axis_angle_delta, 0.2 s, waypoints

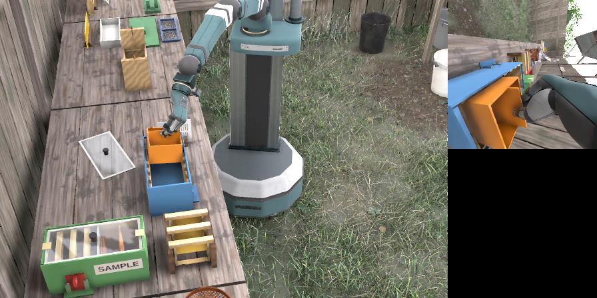R 867 -237 183, 30 -59 -75, 90 44 1, 0, tips 15 38 125, 21 54 126, 5 52 125. Base. Camera 2241 150 1222, -78 -11 -62, -13 99 -1

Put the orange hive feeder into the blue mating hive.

position: -0.1 -0.1 -2.6; rotation: -0.67 0.13 -0.73 0.2; gripper: 0.0; thumb: 0.0 0.9 -0.3; index: 0.0 -0.4 -0.2; middle: 0.0 -0.4 -0.2
base: 0.0 0.0 0.0
